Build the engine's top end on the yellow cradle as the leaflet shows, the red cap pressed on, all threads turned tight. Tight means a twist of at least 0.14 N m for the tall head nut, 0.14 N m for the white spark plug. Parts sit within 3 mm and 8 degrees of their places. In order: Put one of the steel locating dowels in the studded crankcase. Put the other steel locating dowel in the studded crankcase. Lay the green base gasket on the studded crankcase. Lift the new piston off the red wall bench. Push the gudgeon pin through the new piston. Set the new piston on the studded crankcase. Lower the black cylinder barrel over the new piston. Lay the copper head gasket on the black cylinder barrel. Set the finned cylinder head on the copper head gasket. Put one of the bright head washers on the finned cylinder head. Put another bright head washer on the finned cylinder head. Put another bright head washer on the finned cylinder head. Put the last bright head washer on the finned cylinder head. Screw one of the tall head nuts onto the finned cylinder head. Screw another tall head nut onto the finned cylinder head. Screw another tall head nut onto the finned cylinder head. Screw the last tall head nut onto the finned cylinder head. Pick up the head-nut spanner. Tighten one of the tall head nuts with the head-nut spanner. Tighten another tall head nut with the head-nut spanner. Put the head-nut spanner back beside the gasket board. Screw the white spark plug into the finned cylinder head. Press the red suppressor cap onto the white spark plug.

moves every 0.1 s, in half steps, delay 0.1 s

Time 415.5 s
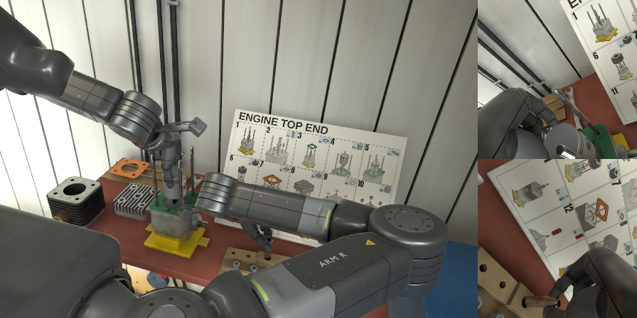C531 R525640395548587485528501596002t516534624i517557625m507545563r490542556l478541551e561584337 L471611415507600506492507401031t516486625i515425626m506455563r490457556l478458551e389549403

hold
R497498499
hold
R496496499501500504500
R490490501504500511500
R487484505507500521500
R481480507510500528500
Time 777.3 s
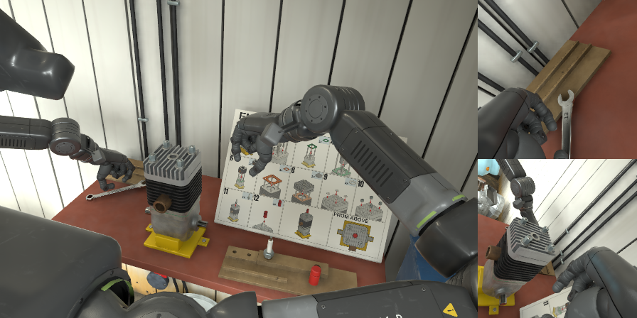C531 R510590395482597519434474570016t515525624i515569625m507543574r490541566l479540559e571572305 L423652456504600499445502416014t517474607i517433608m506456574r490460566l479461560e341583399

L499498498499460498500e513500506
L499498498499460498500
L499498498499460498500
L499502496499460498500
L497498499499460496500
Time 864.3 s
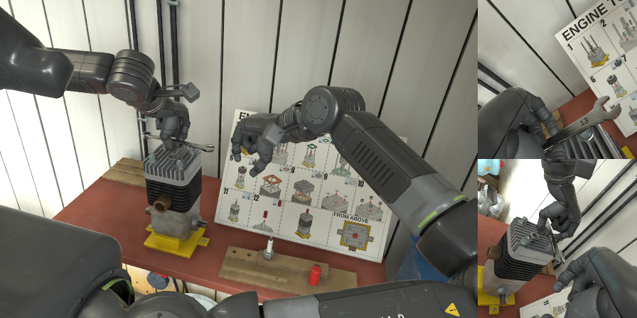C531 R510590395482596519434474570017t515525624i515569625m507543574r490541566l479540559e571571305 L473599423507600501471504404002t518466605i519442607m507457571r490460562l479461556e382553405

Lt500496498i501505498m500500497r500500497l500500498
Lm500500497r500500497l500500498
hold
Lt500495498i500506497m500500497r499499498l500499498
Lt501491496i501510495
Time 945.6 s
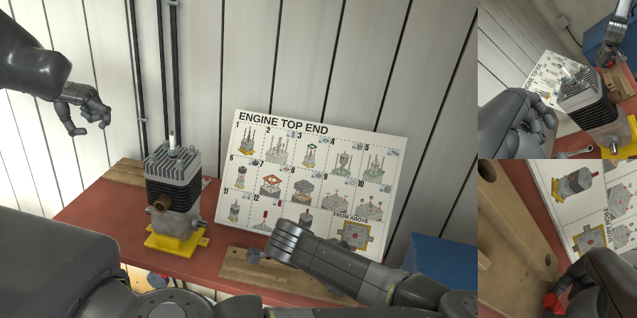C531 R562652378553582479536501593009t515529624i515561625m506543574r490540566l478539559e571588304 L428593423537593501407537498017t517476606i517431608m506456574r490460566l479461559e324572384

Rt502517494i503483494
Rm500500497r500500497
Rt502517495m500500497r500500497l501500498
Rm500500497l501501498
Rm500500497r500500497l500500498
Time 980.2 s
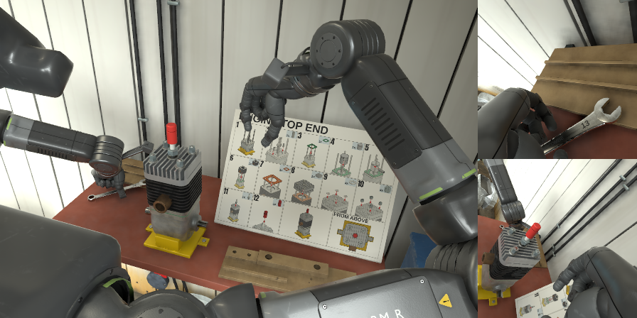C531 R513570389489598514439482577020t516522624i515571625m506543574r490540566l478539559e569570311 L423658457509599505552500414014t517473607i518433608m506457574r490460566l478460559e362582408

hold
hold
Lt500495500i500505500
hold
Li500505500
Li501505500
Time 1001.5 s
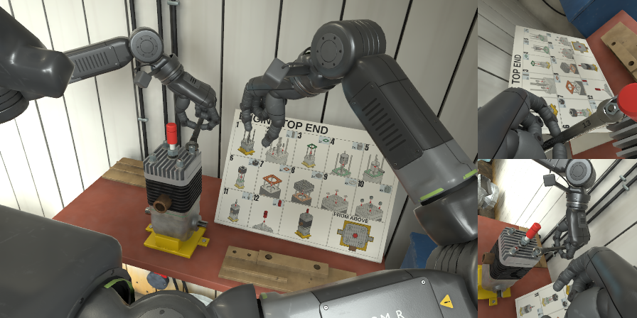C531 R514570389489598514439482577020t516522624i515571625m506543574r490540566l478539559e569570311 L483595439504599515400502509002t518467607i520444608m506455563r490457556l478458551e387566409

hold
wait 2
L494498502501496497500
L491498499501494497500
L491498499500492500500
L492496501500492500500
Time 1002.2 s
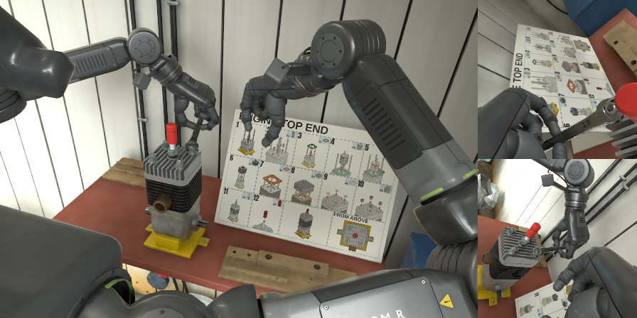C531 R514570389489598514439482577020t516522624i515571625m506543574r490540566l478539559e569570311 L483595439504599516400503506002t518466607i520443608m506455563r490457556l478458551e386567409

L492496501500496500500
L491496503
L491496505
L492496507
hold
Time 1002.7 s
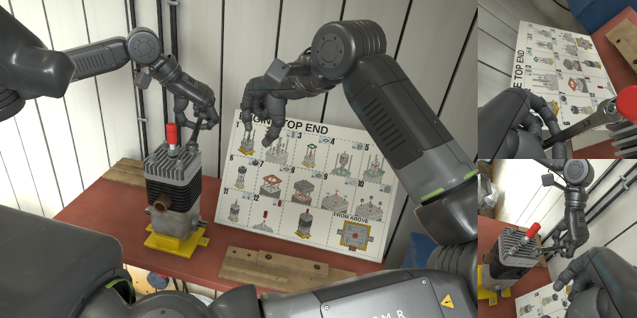C531 R514570389489598514439482577020t516522624i515571625m506543574r490540566l478539559e569570311 L482595439503599516400503504002t518465606i520443608m506455563r490457556l478458551e386566409

L494496506
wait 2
L496496501500504500500
L499496498499508498500
L498498501496506499500
L496500501493502498500
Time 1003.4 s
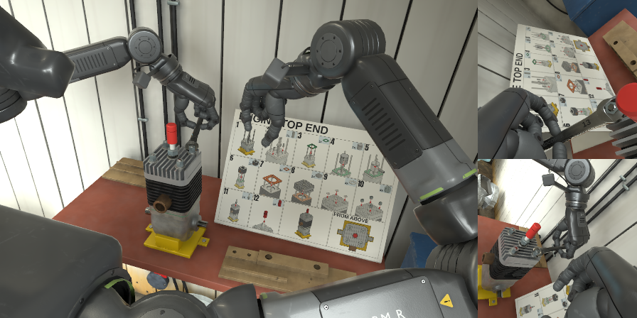C531 R513570389489598514439482577020t516522624i515571625m506543574r490540566l478539559e569570311 L483595439504599515400503507002t518466606i520443608m506455563r490457556l478458551e386567409

L496502501489500498500
L497506503486500496500
L497508503484500497500
L495506504487500498500
L496504501489500499500
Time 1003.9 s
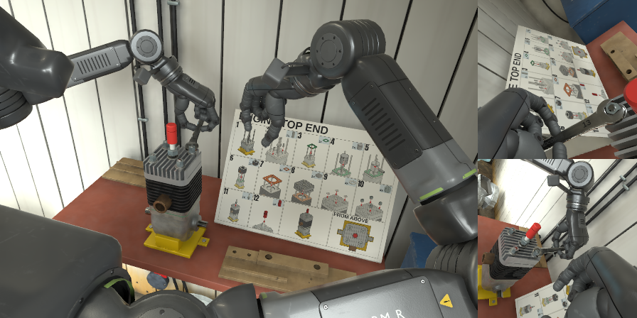C531 R513570389489598514439482577020t516522624i515571625m506543574r490540566l478539559e569570311 L483597439506600503400506507002t518466606i520443608m506455563r490457556l478458551e389570410

hold
L496500501497500499500
hold
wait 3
L495496504
L496496506
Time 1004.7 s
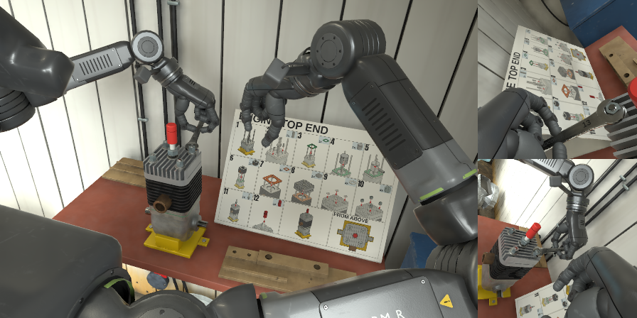C531 R513570389489598514439482577020t516522624i515571625m506543574r490540566l478539559e569570311 L483598439506600501400506507002t518466606i520443608m506455563r490457556l478458551e389571410

L494496508
hold
hold
hold
L496502506491498499500
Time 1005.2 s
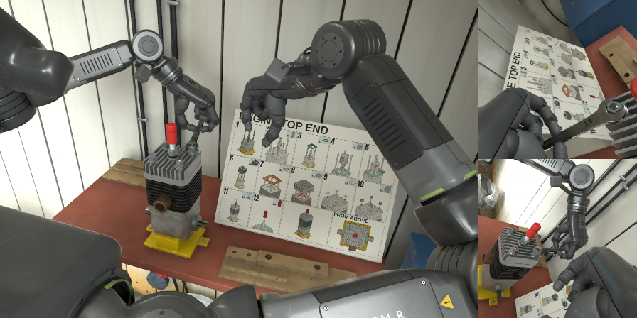C531 R514570389489598514439482577020t516522624i515571625m506543574r490540566l478539559e569570311 L483598440506600501400506508002t519466607i520443608m506455563r490457556l478458551e390571410

L496508506484498497500
L494510506484500497500
L496506506489500498500
L495494504504498501500
L494482502522498503500e487474498
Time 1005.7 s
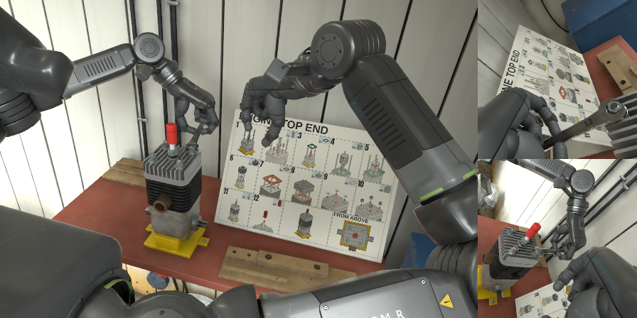C531 R514570389489598514439482577020t516522624i515571625m506543574r490540566l478539559e569570311 L483600440507599491401508507002t519466607i520443608m506455563r490457556l478458551e391573410

L496474499531500504500e486464496
L496474499528500503500e488466496
L496486501513500500500e495484498
L495500504496500499500e504506501
L496504506491500499500
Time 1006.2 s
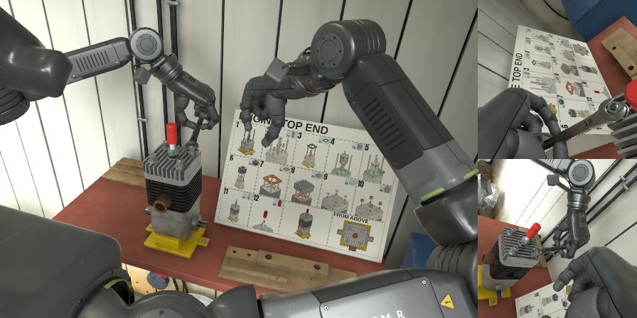C531 R513570389489598514439482577020t516522624i515571625m506543574r490540566l478539559e569570311 L483596440505599509400504508002t519466607i520443608m506455563r490457556l478458551e388567409

hold
hold
hold
L496504506490500497500
L496512508480500496500
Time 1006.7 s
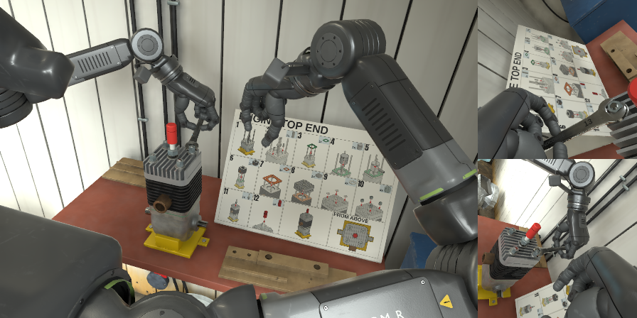C531 R513570389489598514439482577020t516522624i515571625m506543574r490540566l478539559e569570311 L483597440506600503400505508002t519466607i520443608m506455563r490457556l478458551e389569410

L496516508475500496500
L496512508480502496500
L497498503499502498500
L497482499520500502500
L496472495531500504500
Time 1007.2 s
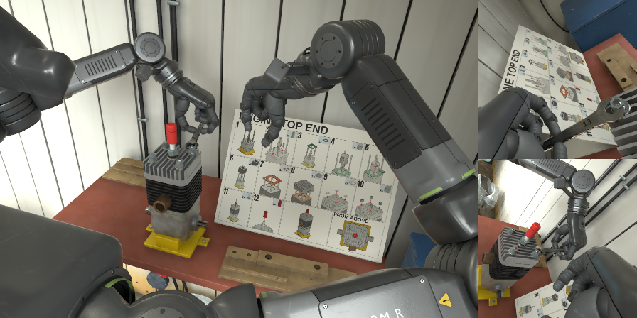C531 R513570389489598514439483577020t516522624i515571625m506543574r490540566l478539559e569570311 L483598441507600497401507508002t518466607i520443608m506455563r490457556l478458551e390571410

L497476492529500505500
L497492499507500502500
L499510503482500498500
L498522505468500494500e520524502
L497520503471500495500
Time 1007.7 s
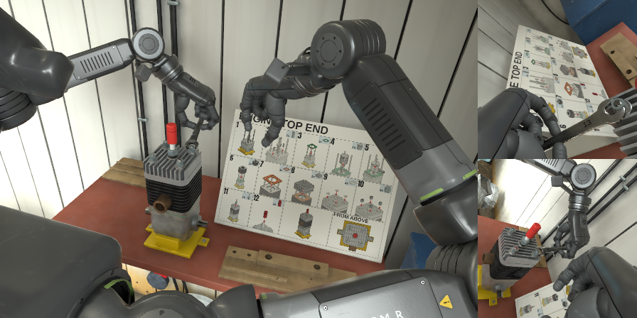C531 R514570389489598514439482577020t516522624i515571625m506543574r490540566l478539559e569570311 L483598441507600497401507508002t518466607i520443608m506455563r490457556l478458551e391571410

L497500499493500498500
L498486494516500503500
L496480495518500502500
hold
L496498501502500499500
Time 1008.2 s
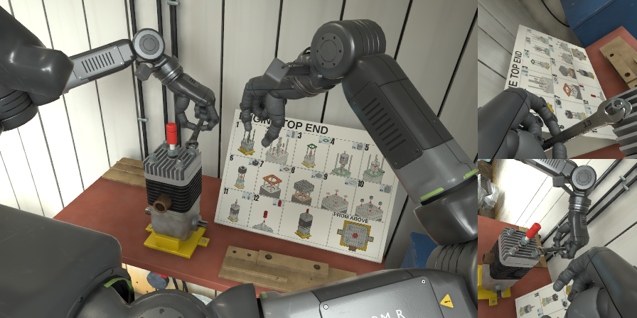C531 R513570389489598514439482577020t516522624i515571625m506543574r490540566l478539559e569570311 L483597441506600500401506508002t518466607i520443608m506455563r490457556l478458551e391570410

hold
hold
L496496506
L494492513
L493478517
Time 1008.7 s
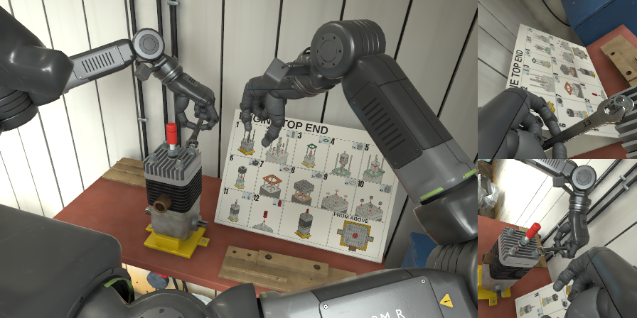C531 R513570389489598514439482577020t516522624i515571625m506543574r490540566l478539559e569570311 L482597443506600500401506508002t518466607i520443608m506455563r490457556l478458551e391570410

L489464517500496500500
L472468516500484500500
L452482515500472500500
L437492513499464498500e424488501
L434496512499462498500
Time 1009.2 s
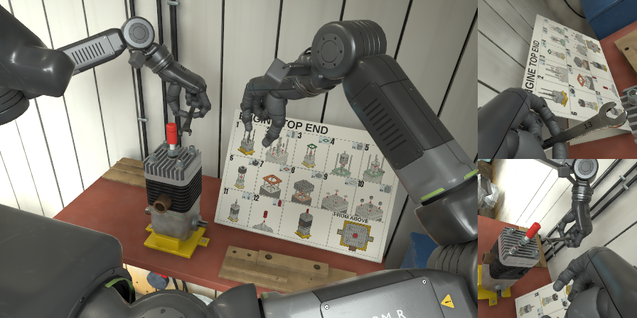C531 R513570389489598514439482577020t516522624i515571625m506543574r490540566l478539559e569570311 L474592448506600501401507491002t518466607i520443608m506455563r490457556l478458551e382567409

L435498514497462499500
L437498513497462499500
L439500513498460501500
L439500513500460500500
L438504511500462500500e444488484
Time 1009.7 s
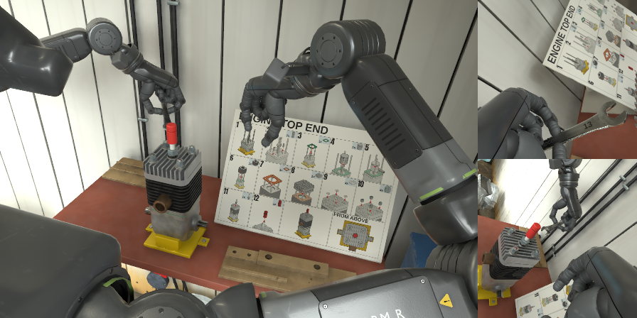C531 R513570389489598514439482577020t516522624i515571625m506543574r490540566l478539559e569570311 L458593452507600502410507456002t518466607i520443608m506455563r490457556l478458551e365565407

L441510508499462498500e447486482
L445518506499462498500e452492483
L449522505499462498500
L451528500499462498500
L454534497500460500500
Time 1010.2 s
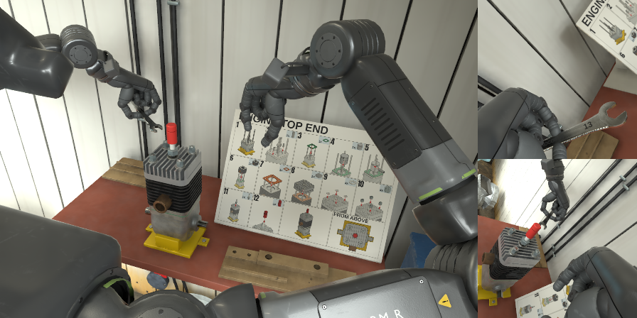C531 R513570389489598514439482577020t516522624i515571625m506543574r490540566l478539559e569570311 L444598453507600504431508429002t518466607i520443608m506455563r490457556l478458551e352563402

L456540496500460500500
L458542495501462497500
L458544495501462497500
L460544495499460498500
L460544495499460498500
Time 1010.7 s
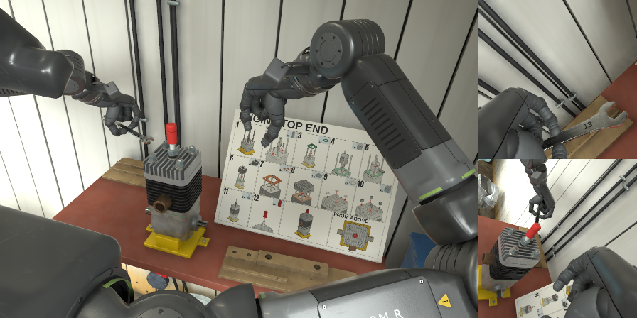C531 R513570389489598514439482577020t516522624i515571625m506543574r490540566l478539559e569570311 L433610453507600507460509409002t518466607i520443608m506455563r490457556l478458551e345566400

L460544495501462497500
L462546494502462499500e493510498
L466548493500460500500
L472550493499462498500
L478556491501462497500
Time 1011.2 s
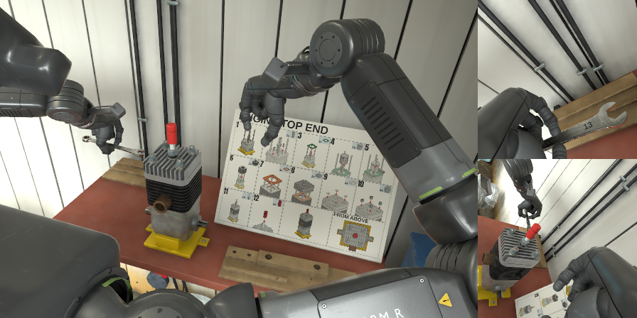C531 R513570389489598514439482577020t516522624i515571625m506543574r490540566l478539559e569570311 L424623452505599510495510401002t518466607i520443608m506455563r490457556l478458551e343570400

L484560491502462499500
L492566490502460499500e535526522
L500570489499460498500e545526525
L506574487499462498500e551532525
L508572487502464499500e550538523
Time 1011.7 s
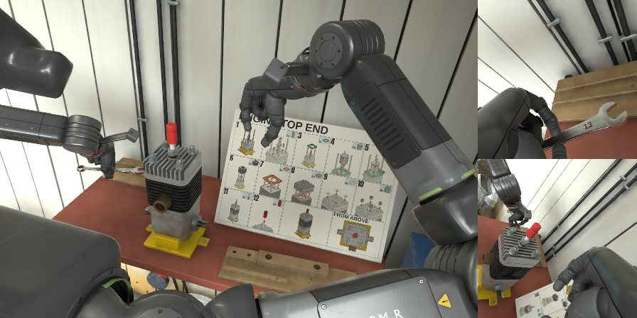C531 R513570389489598514439483577020t516522624i515571625m506543574r490540566l478539559e569570311 L422641450503599512529510405002t518466607i520443608m506455563r490457556l478458551e352578405

L508572487502468499500e547540520
L506566492500480500500e532538512
L501554497500492500500e517530505
L499540498e509522501
L497524497e504514501
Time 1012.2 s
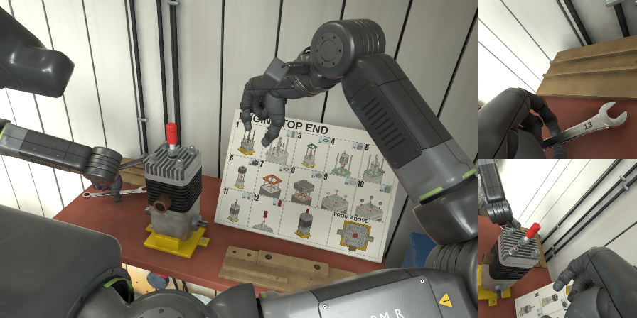C531 R513570389489598514439482577020t516522624i515571625m506543574r490540566l478539559e569570311 L424657448501599513544511411002t518466607i520443608m506455563r490457556l478458551e360587408

L499510498e503504501
hold
hold
hold
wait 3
L502498499t502491495i500509495
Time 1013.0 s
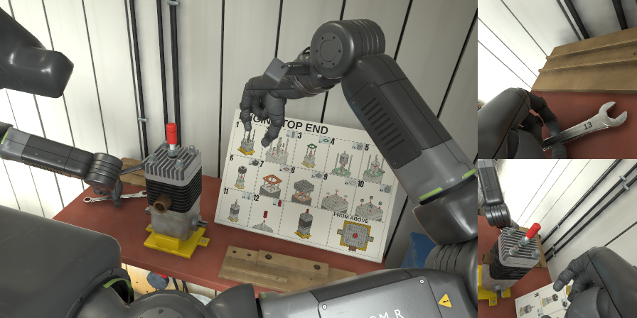C531 R513570389489598514439482577020t516522624i515571625m506543574r490540566l478539559e569570311 L424659448501599513544511411002t518466607i520443608m506455563r490457556l478458551e360587408

hold
L499498498
hold
hold
Lt501496498i501505498
Lt499500500i500501500
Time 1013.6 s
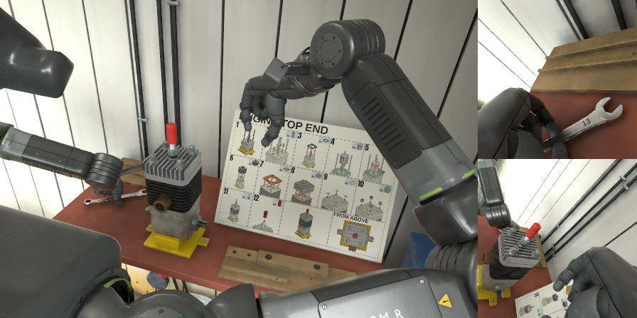C531 R513570389489598514439482577020t516522624i515571625m506543574r490540566l478539559e569570311 L424659448501599513544511411002t519466606i518443608m506455563r490457556l478458551e361587408

Lt500501500i500499500
Lt500502500i500499499
L499500498t500503500i500498499
Lt500503500i500498499
Lt499509501i499491499m500501504r500501504l501502502
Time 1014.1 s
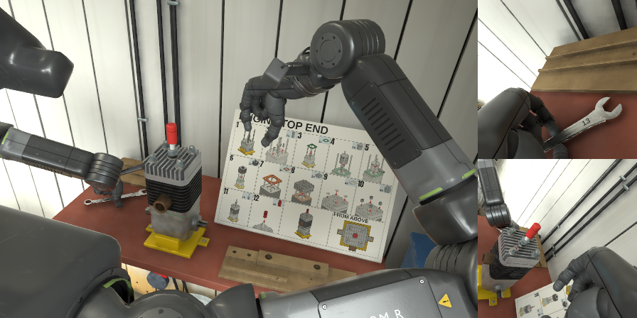C531 R513570389489598514439482577020t516522624i515571625m506543574r490540566l478539559e569570311 L424659448501599513544511411005t519468606i518441608m506455563r490457556l478458551e361587408

Lt499510502i499492500m500502507l500501503
Lt498510502m500501508r500502507l501502506
L497500499t499507500m500500506l500500504
Lt499505500m500499504r500499503l500500502
Lt499503500m500500503r500500502l500500502
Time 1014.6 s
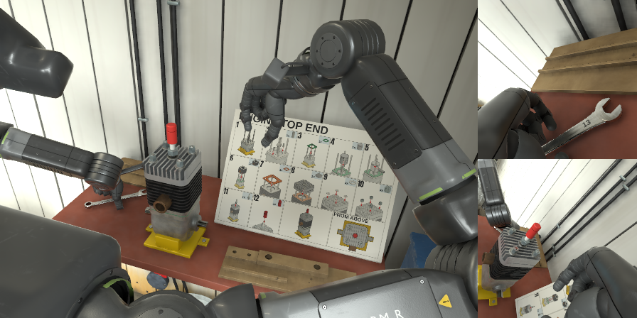C531 R513570389489598514439482577020t516522624i515571625m506543574r490540566l478539559e569570311 L424659448501599513544511411018t517478606i517432608m506457572r490459563l478460557e361587408

Lt499501501m500500502r500500502
Lr500501502
Lt499500501l501500501
Lt499501501i500501500l501501501
L497494499t500497501
L497486499t500496501
L497478499500506500500t501496500
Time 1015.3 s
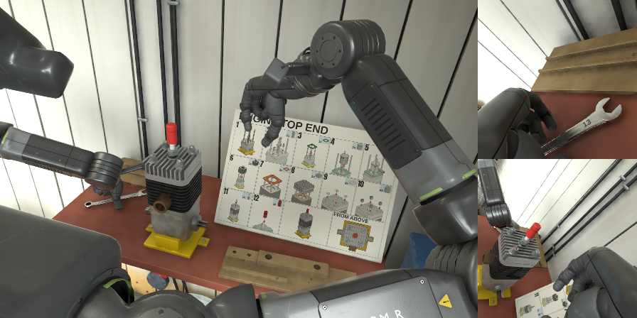C531 R513570389489598514439482577020t516522624i515571625m506543574r490540566l478539559e569570311 L424658448501599513544511411017t516477607i517433608m506457574r490460566l479461559e361587408

L499474498500516500500t500499499i500503499
L499478498500526500500i500501500
L498486501499532503500t500499499i500502499
L498492501499534504500t501499500i500499500
L500494500499536503500e471486489
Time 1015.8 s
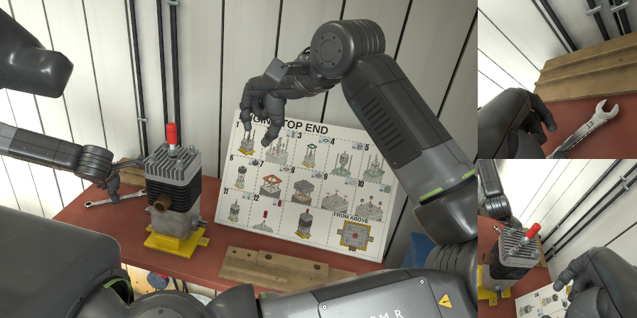C531 R513570389489598514439482577020t516522624i515571625m506543574r490540566l478539559e569570311 L424654448502599512525511404013t517474606i517434607m506457574r490460566l479461559e355584406

L498494501499538503500
L497494499497540503500
L499496498497540503500
L500494500499538503500
L500494500499538503500e476488487
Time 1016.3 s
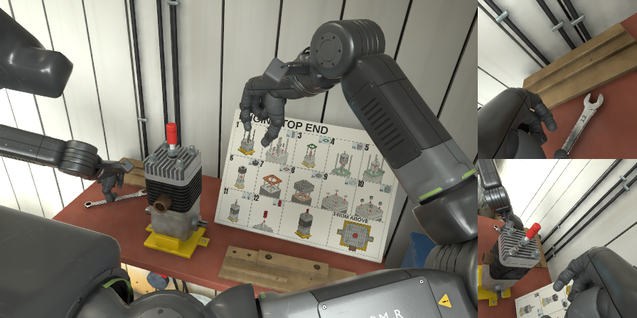C531 R513570389489598514439482577020t516522624i515571625m506543574r490540566l478539559e569570311 L424653448502600509487509401013t518473606i517433607m506457574r490460566l479461559e346581402

L499496498499538503500
L498496501499538503500
L497498499497538503500
L500494500499540503500
L500494500499540504500e492482494
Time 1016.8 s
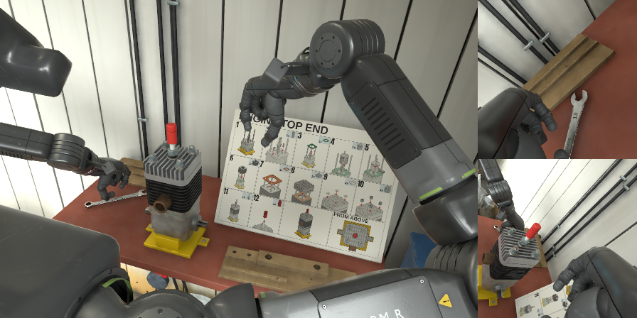C531 R513570389489598514439483577020t516522624i515571625m506543574r490540566l478539559e569570311 L424652448502600506456506410013t518473606i517433607m506457574r490460566l479461559e342579400

L500496500499540504500
L500496500499540503500
L499496498499538503500
L499496498499538503500
L499498498499540503500
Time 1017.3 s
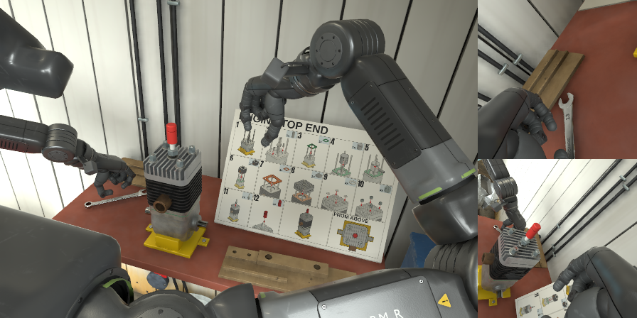C531 R513570389489598514439482577020t516522624i515571625m506543574r490540566l478539559e569570311 L425652448501600505428504431013t518473606i517433607m506457574r490460566l479461559e340575399

L500496500501540502500e500506500
L500498500501540502500
L499498498501540502500
L499500498501540502500
L499498498501540502500
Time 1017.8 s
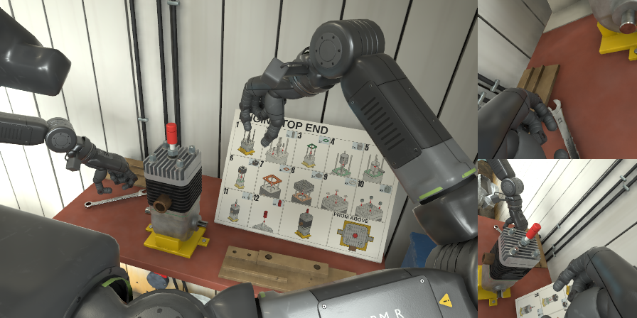C531 R513570389489598514439483577020t516522624i515571625m506543574r490540566l478539559e569570311 L425652448500600504407502464013t518473606i517433607m506457574r490460566l479461559e340578399

L499498498501540502500
L499498498501542502500
L499500498502542499500
L501500497502540499500
L499500498503540501500
